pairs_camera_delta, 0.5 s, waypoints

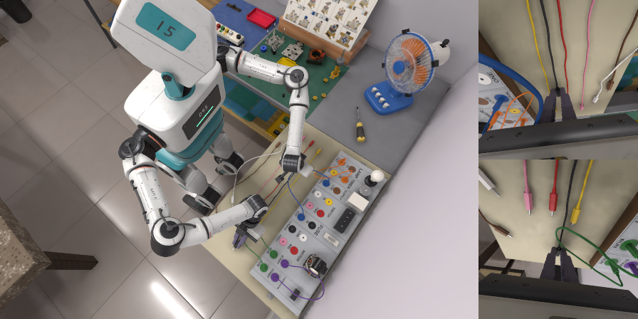R -7 334 1021, -25 70 67, 77 56 -30, 12. L 279 17 1141, 36 1 93, -76 -57 30, 12. Base. Camera 1096, -6 -40 -91

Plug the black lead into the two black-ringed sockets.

R: position x=-28 y=-55 z=-38 rotation rx=+14.4 ry=+14.6 rz=-6.3 grip=-12 | L: position x=-39 y=-33 z=-52 rotation rx=-18.4 ry=-10.2 rz=+5.1 grip=-12 | base forward=+0 left=+0 turn_left=+0.0
